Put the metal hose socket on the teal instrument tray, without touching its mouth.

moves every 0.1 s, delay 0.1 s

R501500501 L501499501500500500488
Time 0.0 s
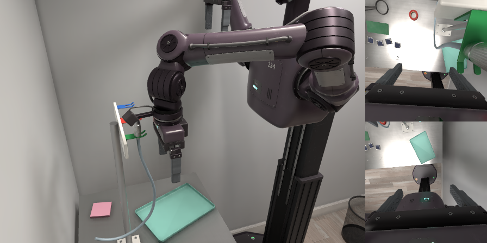C528 R525544478500600500469500595110e539504552 L491611393500600500469500595110e565529381

L501497502500501503500
L502494504500502506476
L503490505500503511500
L502486506500504515473
R503499501 L501484507500504518500
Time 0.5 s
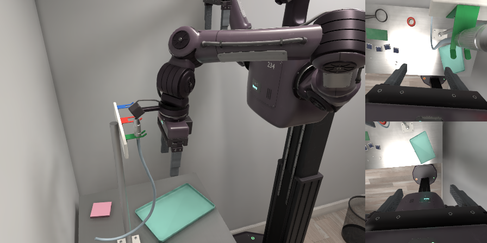C528 R524544478500600500469500595110e539504552 L491608394488599500472497596080e570530377

L500485506499504519488
L499487505499504518500
L499488504499504518489e525519481
L498488504498504519500e525521482
L499488504497503518493
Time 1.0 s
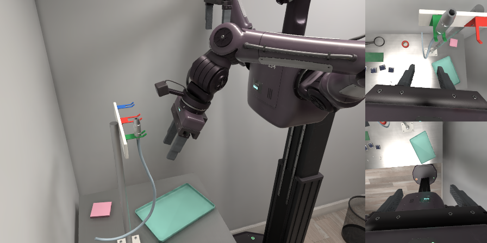C528 R525544478500600500469500595110e539504552 L490601397454589500482491598051e588536366

L500486504497503518500
L500485503497503519500
L500484502497502519500
L501484502497501518500
L501484502496501518500
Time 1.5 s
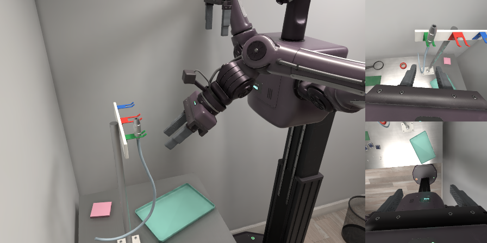C528 R525544478500600500469500595110e538504552 L489593397426568498490492599044e602547359

L499483502495501518500
L491484502495500518500
L482485503495500518500
L480488502496499516500
L482492501497498512500
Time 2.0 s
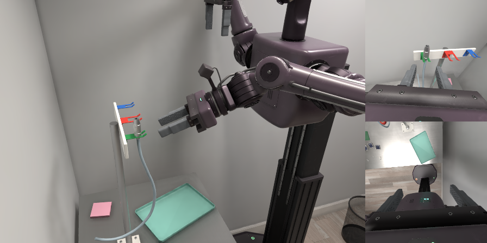C528 R525544478500600500469500595110e538505552 L484585398408539493492499600044e609557357

L488495501498499508500
hold
hold
hold
hold
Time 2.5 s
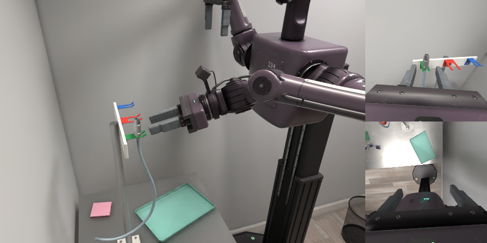C528 R525544478500600500469500595110e538504552 L480583397405530491491500600044e607558357

hold
L501499503
L501499504
hold
hold
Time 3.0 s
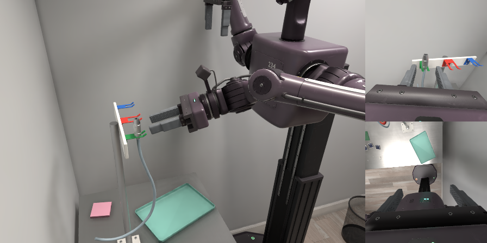C528 R525544478500600500469500595110e538504552 L480583398405530491491500600044e607558357

hold
L493502499500500500490
L483505497
L481506498
L484505500
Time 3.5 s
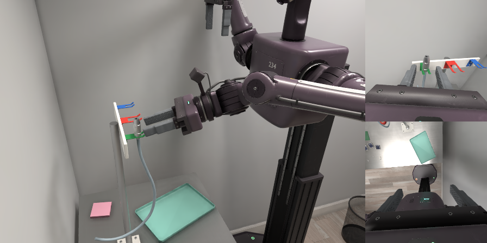C528 R525543478500600500469500595110e538504552 L475585397405530491491500600044e604557357

L490503501
L495500501
L499499501
hold
hold
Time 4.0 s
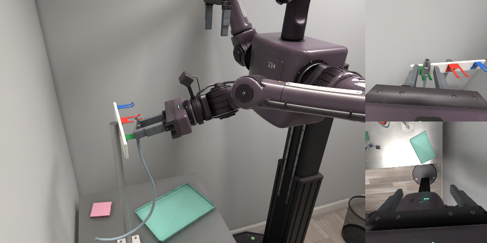C528 R525544478500600500469500595110e539504552 L471586396405530491491500600034e599555357

L501499502500500500466
hold
hold
hold
hold
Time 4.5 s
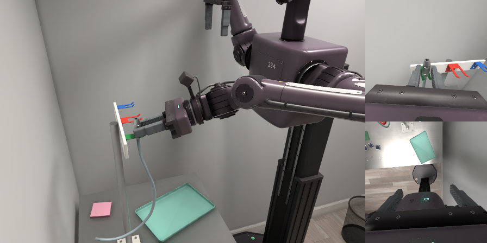C528 R525544478500600500469500595110e538504552 L471586396405530491491500600017e599555357

hold
hold
hold
hold
hold
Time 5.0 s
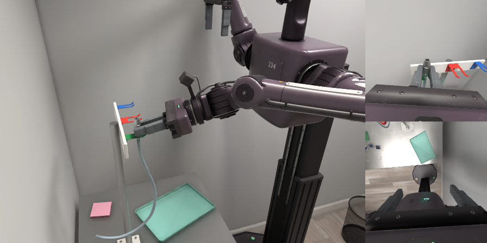C528 R525544478500600500469500595110e538504552 L471586396405530491491500600015e599555357

hold
hold
hold
L501495501
L503490502
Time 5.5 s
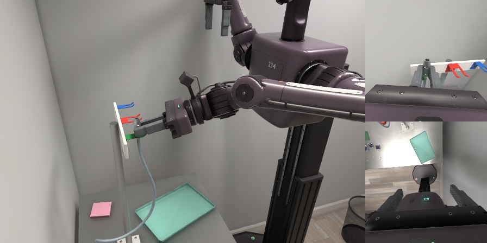C528 R525544478500600500469500595110e538504552 L471586396405530491491500600015e599555357

L508488504
L513490506
L519492507
L524496509500500499500
L526503510500502494500
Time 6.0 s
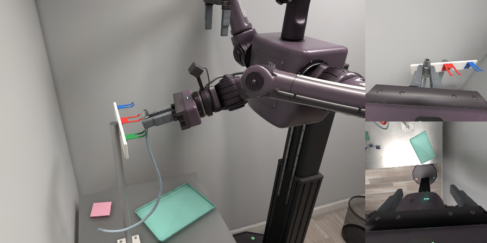C528 R525544478500600500469500595110e538504552 L477582398405531491491500600015e603556357

L526508511500503490500
L526511510501503487500
L525511509501503487500e506495501
L516507506500502492500
hold
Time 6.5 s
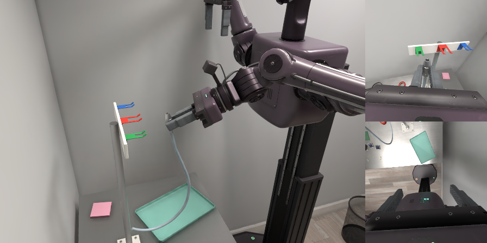C528 R525544478500600500469500595110e538504552 L491586403412548497496500600015e608557357

L501499502
hold
hold
hold
hold
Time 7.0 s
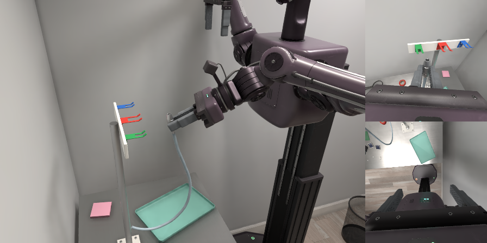C528 R525544478500600500469500595110e538504551 L491587403413549497496500600015e609556357

hold
hold
hold
hold
R501503502e499504499 L501502502e499503500
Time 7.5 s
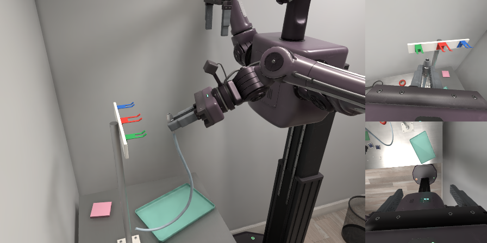C528 R525544478500600500469500595110e538504551 L491587403413549497496500600015e609556357

R501509502e499510499 L501508502e499508500
R501514502e498516499 L501514502e499514500
R501519502e498519499 L501518501e499519500
R501524502e492523499 L501523501e499522500
R501525502e492524498 L501524502e499522500
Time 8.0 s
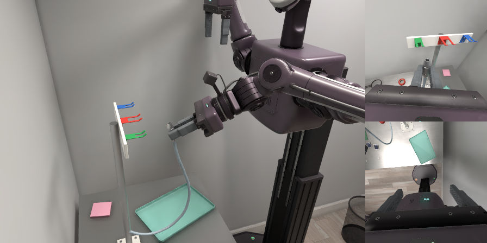C528 R525551478500600500469500595110e538510551 L491594403413549497496500600015e609562357

R500523502e496523498 L500523502e499521500
R501522502e498522498 L501522502e499522500
R502521502e498522498 L501520502e499522500
R502521502e498522499 L501520501e499521500
R501522502e498522498 L501521501e499521500
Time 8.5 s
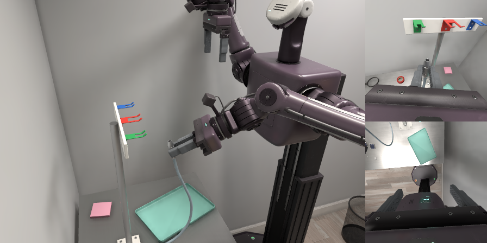C528 R525564478500600500469500595110e537523551 L491607403413548497496500600015e609575357

R501522502e498522498 L501521502e499522500
R501522501e498522498 L501522502e499522500
R501522501e498522498 L501522501e499522500
R501522502e498522499 L501521501e499522500
R501522502e499522499 L501520502e499522500
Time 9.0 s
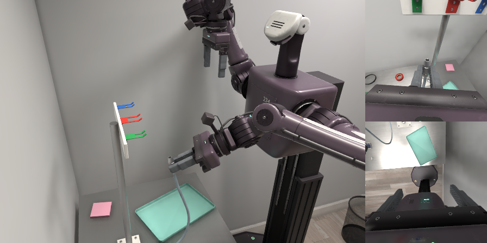C528 R525577478500600500469500595110e537536551 L491620403413549497496500600015e609587357

R501521502e499522499 L501520502e499521500
R501520502e499522499 L501520502e499521500
R501517502e505518499 L501516501e499519500
R501512502e505515500 L501511501e499515501
R501506502e501509500 L501505502
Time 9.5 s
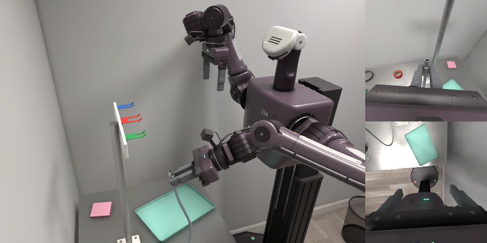C528 R525588478500600500469500595110e538547551 L491631403413549497496500600015e609599357

L501501502
hold
hold
hold
hold
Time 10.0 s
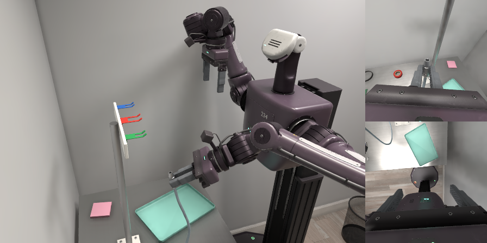C528 R525588478500600500469500595110e538549552 L491632403413549497496500600015e609601357

hold
hold
hold
L500508503498502496500
L499517505496503491500
